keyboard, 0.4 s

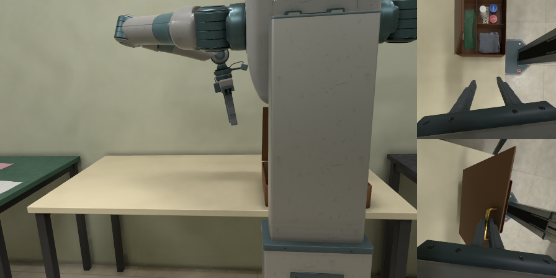R 409 190 1292, -3 98 -21, -12 -21 -97, 10. L 88 218 1241, 17 98 -2, 4 -3 -100, 61. Base. Camera 535, -1 23 97, 100 4 0

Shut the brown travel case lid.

R> a3 f12 s25 i1 x2 L> z10
